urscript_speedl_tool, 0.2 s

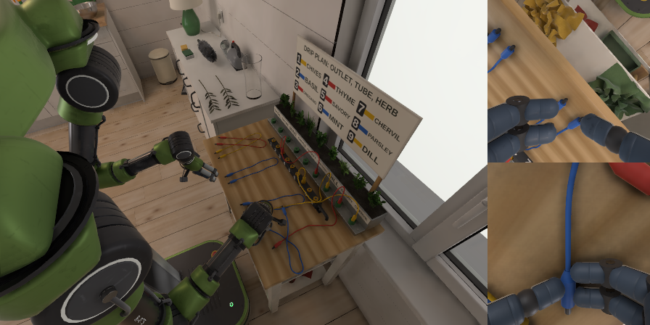R -8 849 381, -6 100 3, -35 0 -94, 4, tips 0 -12 127, 12 10 129, -12 10 130. L -202 766 565, 49 87 -3, -76 44 47, 18, tips 0 18 129, 12 -16 130, -12 -17 131. Base. Camera 1608, -7 77 64, 100 9 0

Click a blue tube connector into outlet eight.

speedl(in_tool([0.000, 0.000, 0.000, 0.00, 0.00, 0.00]), a=5) # right
rq_move(255) # right
set_thumb([0.000, 0.005, -0.004]) # right
set_index([0.000, -0.011, -0.004]) # right
set_middle([0.000, -0.008, -0.003]) # right
speedl(in_tool([0.000, 0.000, 0.000, 0.00, 0.00, 0.00]), a=5) # left
rq_move(219) # left
set_thumb([0.000, 0.000, 0.000]) # left
set_index([0.000, 0.000, 0.000]) # left
set_middle([0.000, 0.000, 0.000]) # left
set_base([0.000, 0.000, 0.00])
